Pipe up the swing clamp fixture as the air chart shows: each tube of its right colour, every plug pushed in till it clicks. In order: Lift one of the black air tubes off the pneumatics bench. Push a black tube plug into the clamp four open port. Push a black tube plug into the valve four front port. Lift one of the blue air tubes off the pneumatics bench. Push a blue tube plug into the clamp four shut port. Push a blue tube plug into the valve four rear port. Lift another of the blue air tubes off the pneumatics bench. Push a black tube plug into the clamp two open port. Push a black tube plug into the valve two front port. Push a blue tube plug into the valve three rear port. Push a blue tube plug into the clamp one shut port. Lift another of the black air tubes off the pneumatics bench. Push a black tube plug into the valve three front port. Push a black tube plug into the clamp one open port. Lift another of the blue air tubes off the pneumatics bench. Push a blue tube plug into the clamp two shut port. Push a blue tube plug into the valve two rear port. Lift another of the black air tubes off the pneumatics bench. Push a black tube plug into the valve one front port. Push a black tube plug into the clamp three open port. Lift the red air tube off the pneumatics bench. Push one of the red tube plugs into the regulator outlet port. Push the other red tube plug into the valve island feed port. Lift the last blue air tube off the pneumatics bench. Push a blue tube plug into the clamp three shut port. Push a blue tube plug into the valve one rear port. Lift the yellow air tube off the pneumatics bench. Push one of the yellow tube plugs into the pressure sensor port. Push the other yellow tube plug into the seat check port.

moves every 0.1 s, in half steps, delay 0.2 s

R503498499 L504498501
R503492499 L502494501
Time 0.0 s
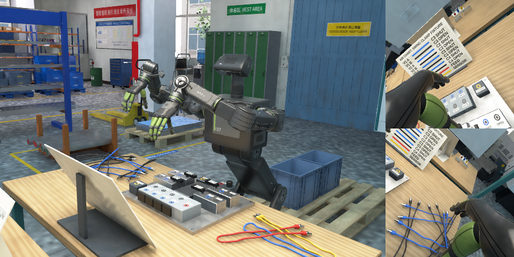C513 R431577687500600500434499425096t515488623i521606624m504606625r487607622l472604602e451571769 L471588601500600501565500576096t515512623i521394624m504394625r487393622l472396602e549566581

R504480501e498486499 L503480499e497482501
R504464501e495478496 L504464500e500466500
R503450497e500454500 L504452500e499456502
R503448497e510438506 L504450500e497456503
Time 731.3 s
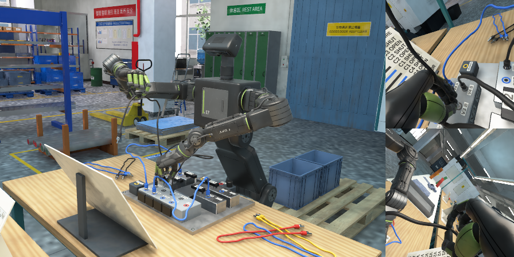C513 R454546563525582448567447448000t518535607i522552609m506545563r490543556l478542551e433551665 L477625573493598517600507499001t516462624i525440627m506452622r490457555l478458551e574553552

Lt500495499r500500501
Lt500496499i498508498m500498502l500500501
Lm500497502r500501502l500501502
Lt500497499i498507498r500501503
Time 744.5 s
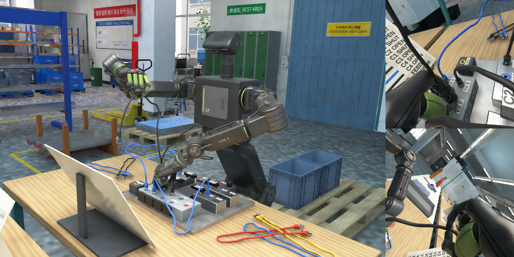C513 R454546563525582448567447448000t518535607i522552609m506545563r490543556l478542551e433550666 L476633573494597524600506499003t517461623i525445625m505441626r489457556l478458551e572558552

Lt498501499i499497499m501500498r500501503l501503503
Lt498509501i500492500m501495499r501502508l501502507
Lt498510501i500491500r500501505
Lt498510501i499493500m501496500
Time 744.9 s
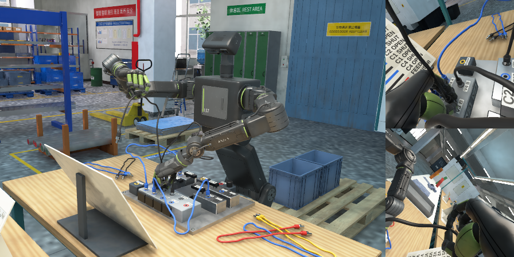C513 R454546563525582448567447448000t518535607i522552609m506545563r490543556l478542551e433550666 L476633573495597524600506499007t517462623i524442625m505439625r490459558l478461553e572558552

Lt499507501i499497501r500500503l500500502
L499492502t499504501i500500501r500500503
L499484502500498500500i500501500r500500504
L499480502m500501500r500500503
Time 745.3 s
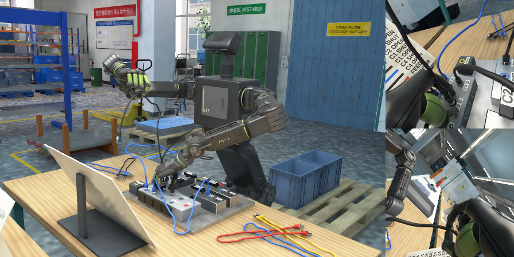C513 R454545563525582448567447448000t518535607i522552609m506545563r490543556l478542551e433550666 L476633574495597524600505499024t515473624i523434626m507434625r490460564l478461559e572558552

L499482504500498500500t500499500
L499488504
Lt500498499
Lt500498499
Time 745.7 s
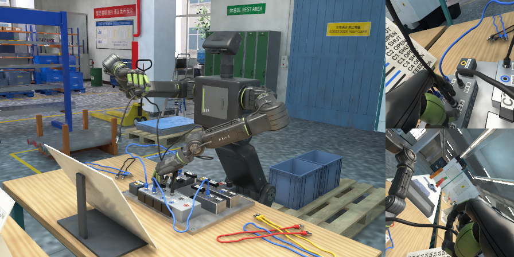C513 R454545563525582448567447448000t518535607i522552609m506545563r490543556l478542551e433550666 L476630573495597524600505501024t514474625i523435625m507435625r490460568l478461559e573556552

Lt500494499i500504500m500504500r500500499
Lt500495500
Li500504500m500505500r500500499
Lt500497500i500505500m500499500
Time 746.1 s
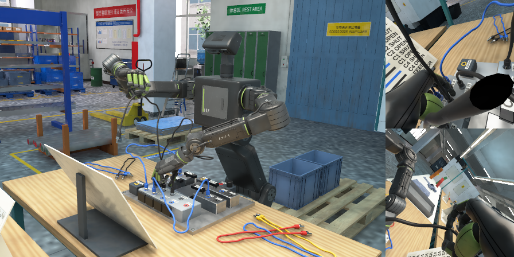C513 R454546563525582448567447448000t518535607i522552609m506545563r490543556l478542551e433550666 L476630573495597524600505501018t515470624i523437625m507437625r490460567l478461559e573556552

L501498503t500496500
Li500505500
Lt500496500i500499500
Lt500496500i500499499
